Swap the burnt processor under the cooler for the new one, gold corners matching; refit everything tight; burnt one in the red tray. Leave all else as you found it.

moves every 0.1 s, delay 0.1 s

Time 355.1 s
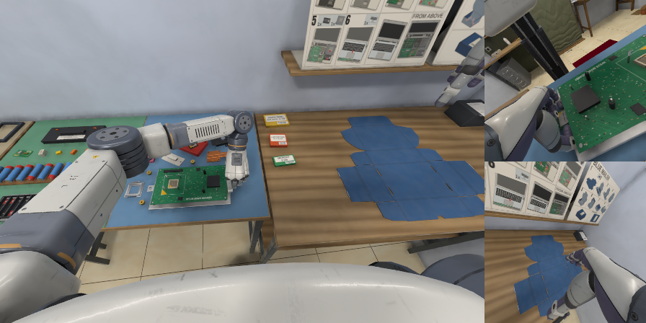C554 R606549333500600500572500569096t515488623i521606624m504606625r487607622l472604602e640539263 L490640331486599498493501600020t517479606i517431607m506456572r490460564l479461558e434576313 E495554

L508499500r500499498l500499498
L511500501m500500498
L509499501r499499499
L505497501
L502492500
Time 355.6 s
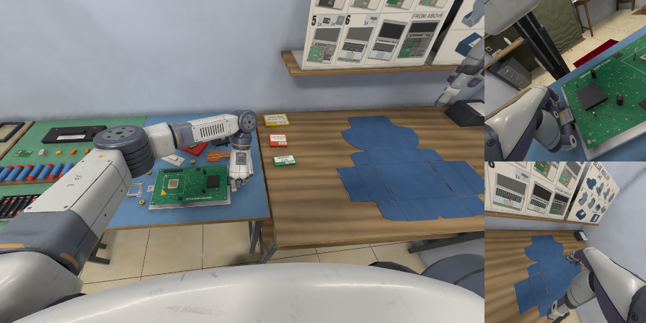C554 R606549333500600500573500569096t515488623i521606624m504606625r487607622l472604602e639539263 L494639331486599498493501600019t517478607i517431608m506456569r490459562l479460556e437576314 E495554

L500487500
L500485500e497490503
L500488500
L500493500
hold
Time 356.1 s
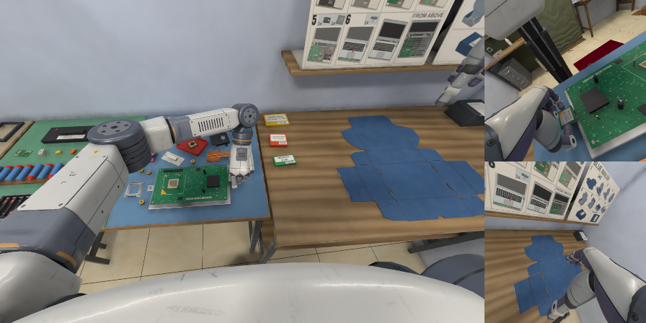C554 R606549333500600500572500569096t515488623i521606624m504606625r487607622l472604602e640539263 L494634331486599498493501600019t517478607i517431608m506456569r490459561l478460556e437572315 E495554

hold
hold
L506500500
L514500501500500501500
L525503501
L531506500500499501500
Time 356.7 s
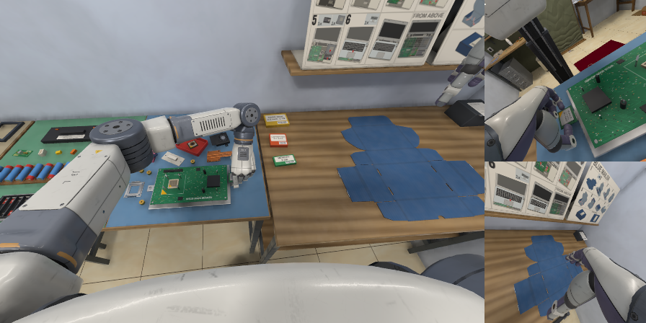C554 R606549333500600500572500569096t515488623i521606624m504606625r487607622l472604602e640539263 L496633331485599498493501600019t517478607i517431608m506456569r490459561l478460556e439572315 E495554

L527510500
L517513500
L507514500500500500500
L502512500
L500509500
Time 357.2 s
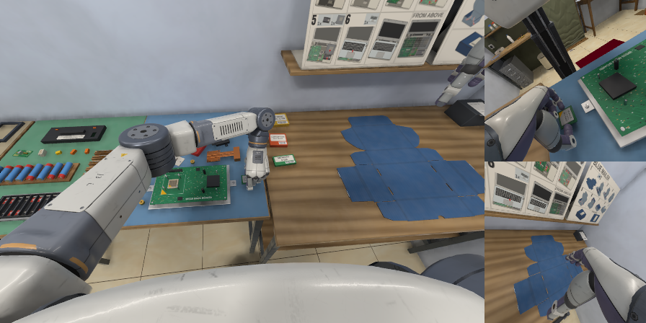C554 R606549333500600500572500569096t515488623i521606624m504606625r487607622l472604602e639539263 L506638331484599498492501600019t517478607i517431608m506456569r490459561l478460556e451575314 E495554

L500506500
L500503500i500501500
Lt500501500i500499500
Lt500504500i500497500
L500500500t499506500i499494499
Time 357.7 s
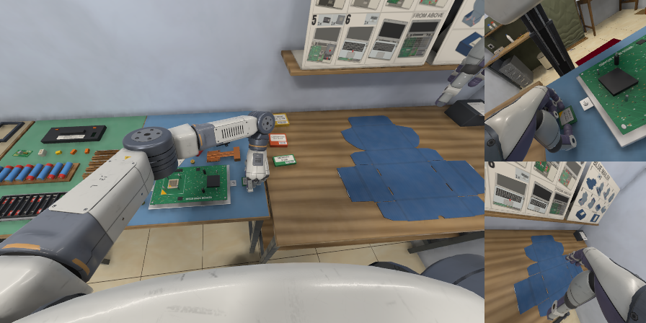C554 R606549333500600500572500569096t515488623i521606624m504606625r487607622l472604602e639539263 L507641331484599498492501600019t517478607i517431608m506456569r490459561l478460556e451577314 E495554

Lt499504500i499493499m500500503r500500502l500500502
Lm500500504l500501502
Lm500500504r500500502l501501503
Lr500500502
Lr500500502
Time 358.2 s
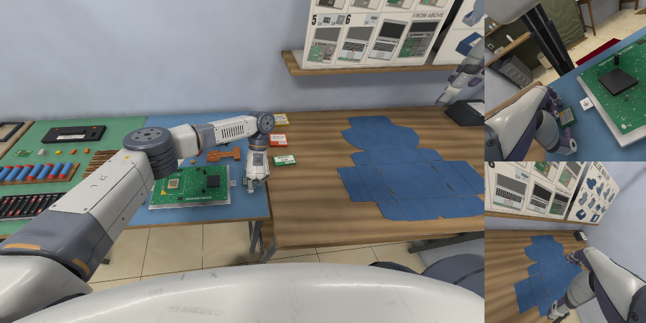C554 R606549333500600500572500569096t515488623i521606624m504606625r487607622l472604602e640539263 L507641331484599498492501600028t516483607i516423607m506456573r490459564l479461558e451577314 E495554

Lm500500501l500500501
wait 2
L500496500
L500492500500499500500e497493502
L500485500500495500500
L500482500500489500500
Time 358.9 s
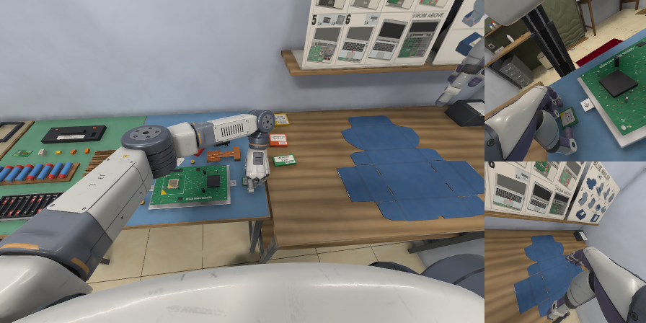C554 R606549333500600500572500569096t515488623i521606624m504606625r487607622l472604602e639539263 L507639331484599498491501600028t516483607i516423607m506456574r490459566l478461559e451576314 E495554

L500483501500475500500
L499488502500462499500
L499492502500451499500e449505495
L498494501501447499500e444504492
L499495501501445500500e442502488
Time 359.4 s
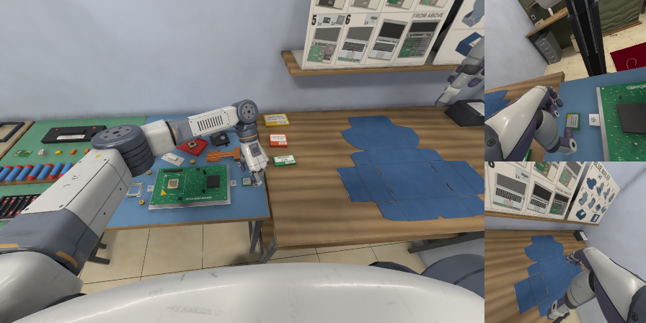C554 R606549333500600500572500569096t515488623i521606624m504606625r487607622l472604602e640539263 L507632331488599490440500580028t516483607i516423607m506456574r490459566l478461559e437575314 E495554

L499496500500444500500
L499497500500444499500
L499499501501445499500
L499500500501449499500
L499500499500453499500
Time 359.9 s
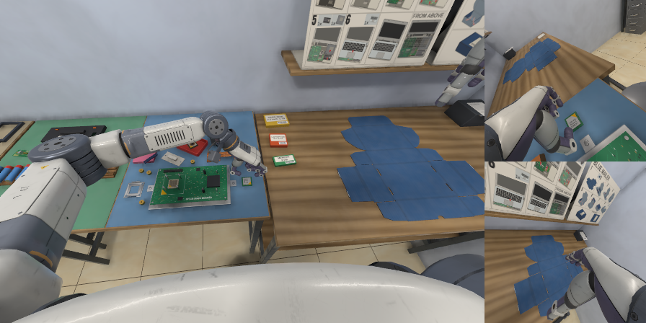C554 R606549333500600500572500569096t515488623i521606624m504606625r487607622l472604602e640539263 L507631332500599486400500498028t516483607i516423607m506456574r490459566l478461559e411576306 E495554

L500501498500455499500e482518483
L500502499500453500500e493543477
L500504500500450500500e503551477
L498503501500447501500e513542484
L499504500500446501500
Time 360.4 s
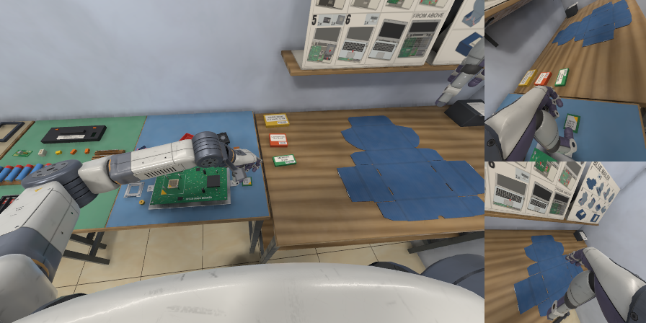C554 R606549333500600500572500569096t515488623i521606624m504606625r487607622l472604602e640539263 L507632331511599490432500427028t516483607i516423607m506456574r490459566l478461559e404587297 E495554

L500504500500447500500
L501504500500452500500
L500503500500463501500e532518502
L500502500500477502500e522504507
L499502500500489502500
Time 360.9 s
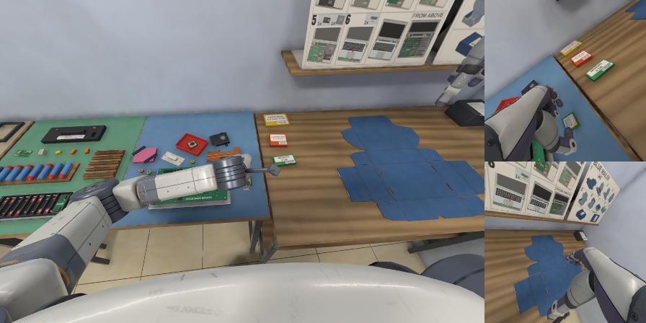C554 R606549333500600500572500569096t515488623i521606624m504606625r487607622l472604602e639539263 L507633332515599500501500400028t516483607i516423607m506456574r490459566l478461559e417602294 E495554

L500501499500496501500
hold
hold
L500503500
L500507500
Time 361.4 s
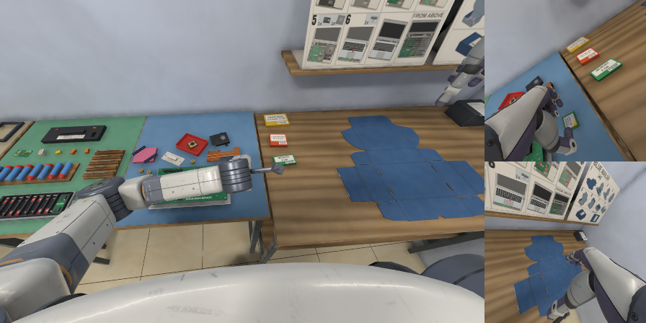C554 R606549333500600500572500569096t515488623i521606624m504606625r487607622l472604602e640539263 L507633331514599502507500400028t516483607i516423607m506456574r490459566l478461559e420601296 E495554

L500512500499501500500
L500515500
L500516500500501500500
L500515500e498502497
L500511500
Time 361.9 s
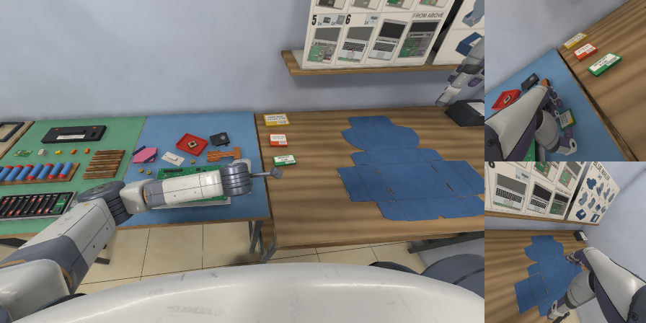C554 R606549333500600500572500569096t515488623i521606624m504606625r487607622l472604602e640539263 L507638331514599501506500400028t516483607i516423607m506456574r490459566l478461559e419603294 E495554

L500507500
L500504500
Lt500501500
hold
Lt501495500i501505500
hold
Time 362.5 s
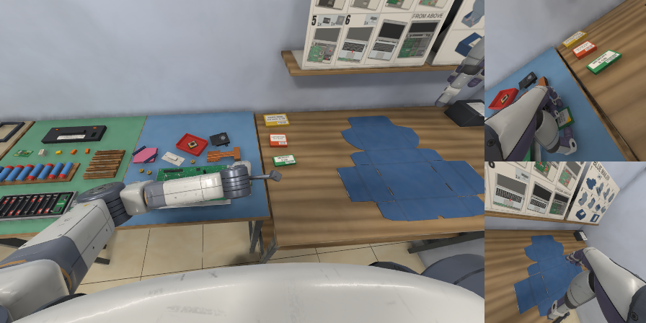C554 R606549333500600500573500569096t515488623i521606624m504606625r487607622l472604602e640539264 L507641332514599501506500400028t516483606i516423607m506456574r490459566l478461559e419604294 E495554

Li501505500
Li500505500
Lt500497500i500505500
Li500505500
Lt499501500i500501500
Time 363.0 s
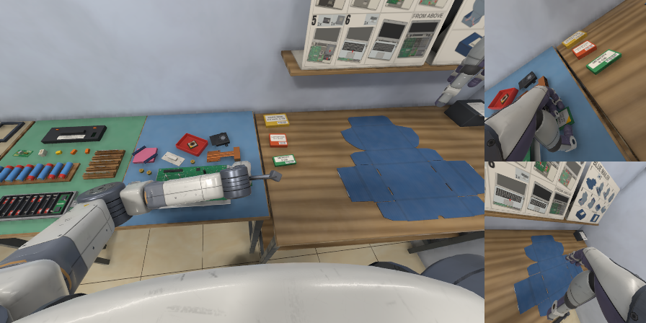C554 R606549333500600500573500569096t515488623i521606624m504606625r487607622l472604602e640539263 L507642332514599501506500400020t517479606i517431608m506456574r490459566l478461559e419604294 E495554

Lt499500500i500501499m500500498r500500499l501500498
Lm500500497r500500497
L499499500t500498500i500503500m500500497l501500497
L499495500m500500497r500500497
L500489500
L501485500r500499499l500499499
L501486500
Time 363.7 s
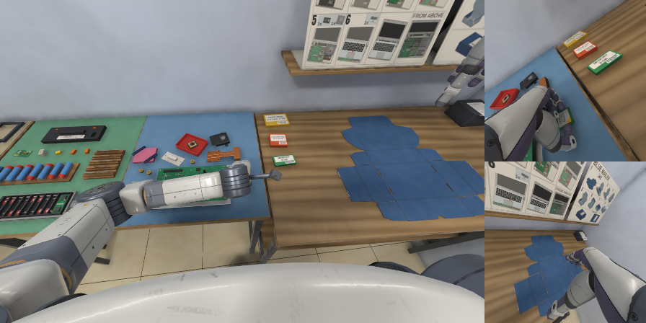C554 R606549333500600500572500569096t515488623i521606624m504606625r487607622l472604602e640539263 L507640331514599501506500400019t517478607i517432608m506456570r490460562l479461556e419603294 E495554

L500490500
L500495500
hold
hold
L500495500
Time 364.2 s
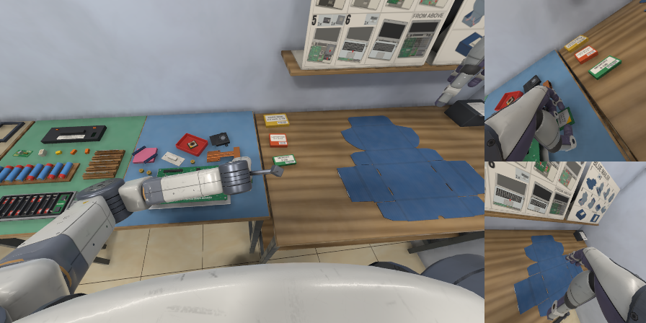C554 R606549333500600500572500569096t515488623i521606624m504606625r487607622l472604602e640539263 L507636331514599501506500400019t517478607i517432608m506456569r490459561l479460555e419602295 E495554

L500490500
L500479500
L500472500e502488510
L500472500e503487511
L500478500
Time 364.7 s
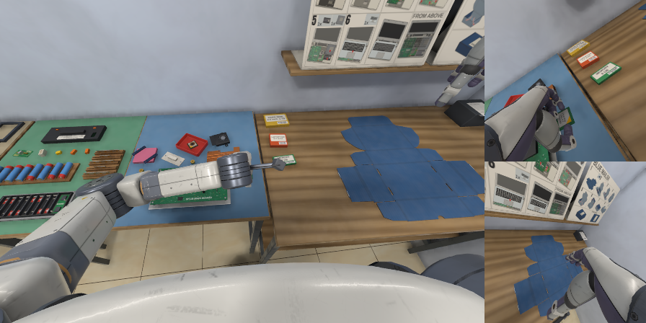C554 R606549333500600500572500569096t515488623i521606624m504606625r487607622l472604602e640539263 L507627331514599501506500400019t517478607i517432608m506456569r490459561l479460555e420600297 E495554

L500488500
hold
hold
hold
B500500504
B500500515
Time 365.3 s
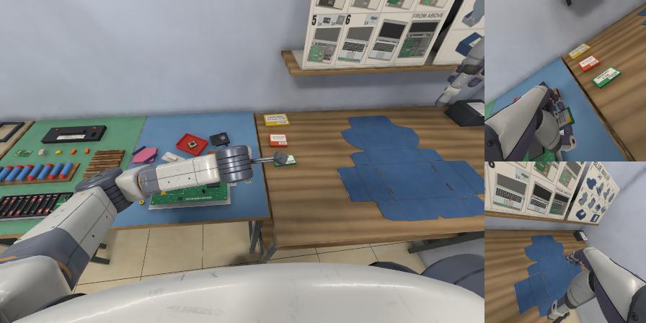C554 R606549333500600500572500569096t515488623i521606624m504606625r487607622l472604602e640539263 L507623331514599501506500400019t517478607i517432608m506456569r490459561l479460555e421597299 E495554

L500500500 B500500531
B500500547
B500500560
B500500568
B500500572
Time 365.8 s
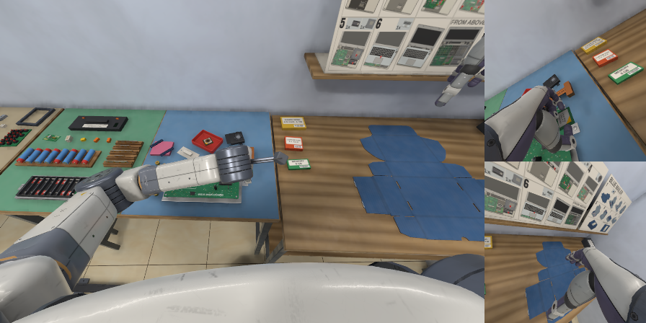C554 R605549333500600500572500569096t515488623i521606624m504606625r487607622l472604602e639539263 L507623331514599501506500400019t517478607i517432608m506456569r490459561l479460555e420597299 E495554

B500500571
B500500567
B500500559
B500500545
B500500531
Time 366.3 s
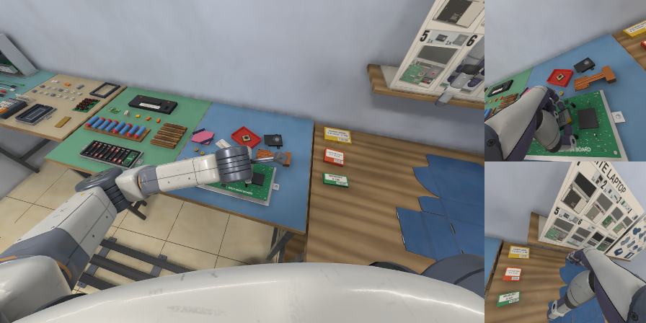C554 R606549333500600500572500569096t515488623i521606624m504606625r487607622l472604602e640539263 L507623331514599501506500400019t517478607i517432608m506456569r490459561l479460555e421597299 E495554

B500500514
hold
hold
hold
hold
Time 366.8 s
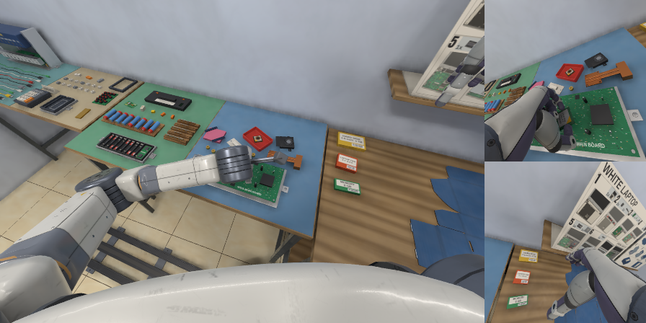C554 R606549333500600500573500569096t515488623i521606624m504606625r487607622l472604602e639539263 L507623331514599501506500400019t517478607i517432608m506456569r490459561l479460555e421597299 E495554

hold
L498500501500506500500
L496500502500514500500
L492501505500528500500
L489502507500540500500
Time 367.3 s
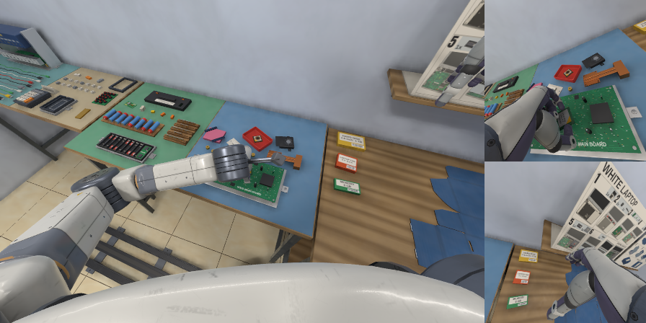C554 R606549333500600500572500569096t515488623i521606624m504606625r487607622l472604602e639539263 L506623332514599500498500400019t517478607i517432608m506456569r490459561l479460555e418596299 E495554

L486502509500549500500
L485502509500552499500e461469494
L486501510500550499500e470465500
L487501510500547498500e483470504
L488501509500545498500e496481506
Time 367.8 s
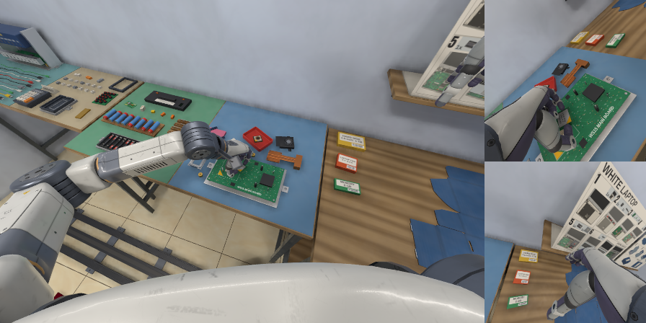C554 R606549333500600500572500569096t515488623i521606624m504606625r487607622l472604602e640539263 L500624335509599490428499430019t517478607i517432608m506456569r490459561l479460555e400584296 E495554

L489501509500545499500e507492508
L489502508500546499500
L489504508499547499500
L490505506499544499500
L493505505500534499500
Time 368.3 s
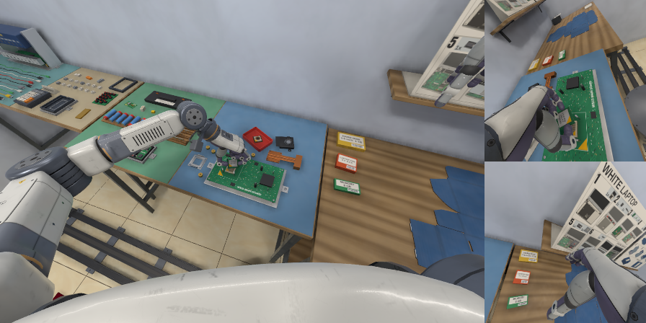C554 R606549333500600500573500569096t515488623i521606624m504606625r487607622l472604602e640539263 L494625339501599486400501500019t517478607i517432608m506456569r490459561l479460555e404580301 E495554

L495504503500521500500
L497503501500510500500
hold
hold
hold
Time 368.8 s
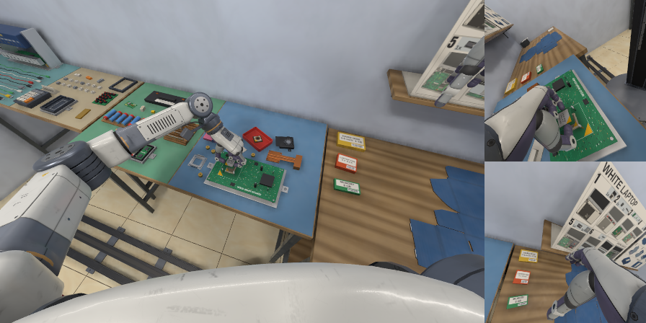C554 R606549333500600500572500569096t515488623i521606624m504606625r487607622l472604602e640539263 L491627340497599486406502534019t517478607i517432608m506456569r490459561l479460555e411580305 E495554

L500501500500500501500
L500502500
L500504500501500501500
L501507500
L501510500
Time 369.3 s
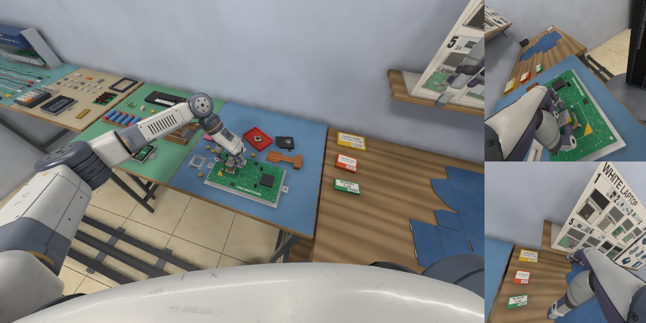C554 R606549333500600500572500569096t515488623i521606624m504606625r487607622l472604602e640539263 L491628340496599486406501534019t517478607i517432608m506456569r490459561l479460555e411580305 E495554

L500511500
L500511500
L500509500
L500506500
hold
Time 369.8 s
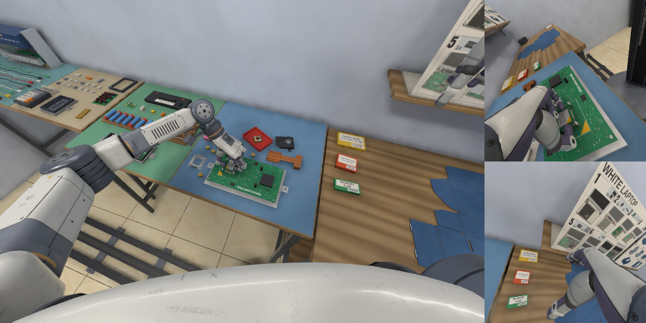C554 R606549333500600500572500569096t515488623i521606624m504606625r487607622l472604602e640539263 L491633340496599486406501534019t517478607i517432608m506456569r490459561l479460555e412582304 E495554

hold
hold
hold
L500501500499500500500
L500502500
